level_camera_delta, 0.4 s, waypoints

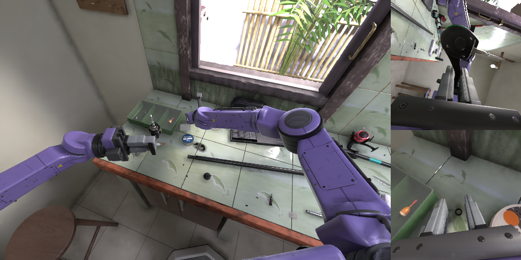R -18 626 615, -28 64 71, 93 0 36, 34. L -128 418 294, 100 1 6, 0 -99 13, 14. Base. Head -9 50. Camera 658, 0 77 64, 100 0 0

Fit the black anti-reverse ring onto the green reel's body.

R502517499500500500500 L500500500500500500486 B500500500
